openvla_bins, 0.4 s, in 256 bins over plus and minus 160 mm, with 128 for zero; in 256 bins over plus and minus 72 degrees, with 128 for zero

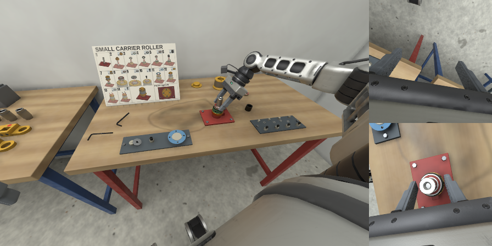R 163 -87 579, -49 68 54, -16 -68 71, 54. L -356 146 192, 0 71 70, -89 32 -32, 110. Base. Camera 421, 0 -72 -70

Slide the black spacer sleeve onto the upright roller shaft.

128 123 123 128 128 128 125 128 128 128 128 128 128 255 128 128 128
